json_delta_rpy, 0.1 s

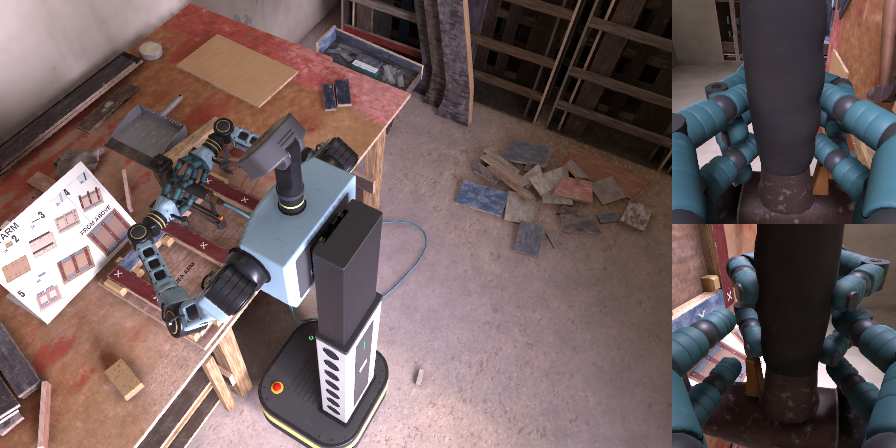R 538 -71 1033, 0 98 -19, 0 19 98, 58, tips 18 -37 131, 19 37 131, -19 37 131, -19 -38 131. L 519 -65 1039, 5 -100 2, -1 -2 -100, 33, tips 19 25 130, 19 -24 130, -19 -22 130, -19 25 130. Base. Camera -473 649 2382, 31 -50 -81, -85 -52 -1

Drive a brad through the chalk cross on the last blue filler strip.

{"right": {"position": {"x": 0.4, "y": -7.7, "z": -4.6}}, "left": {"position": {"x": 0.3, "y": -8.3, "z": -4.1}, "grip": 0.16}}
